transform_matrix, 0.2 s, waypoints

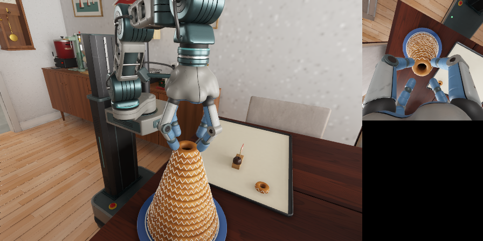R 515 -339 274, 0 0 -100, 28 96 0, 60, tips 0 -39 157, 39 0 157, 0 39 157, -39 0 157. Base. Camera 684 -660 478, -46 78 -41, 85 52 4
matrix: -0.959 0.284 0.002 0.515 0.284 0.959 0.001 -0.339 -0.002 0.001 -1.000 0.274; gripper: 0.060; thumb: 0.000 -0.039 0.157; index: 0.039 0.000 0.157; middle: 0.000 0.039 0.157; ring: -0.039 0.000 0.157
base: 0.000 0.000 0.000

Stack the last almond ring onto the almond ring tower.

matrix: -0.959 0.285 0.000 0.530 0.285 0.959 0.002 -0.318 0.000 0.002 -1.000 0.289; gripper: 0.081; thumb: 0.000 -0.050 0.157; index: 0.050 0.000 0.157; middle: 0.000 0.050 0.157; ring: -0.050 0.000 0.157
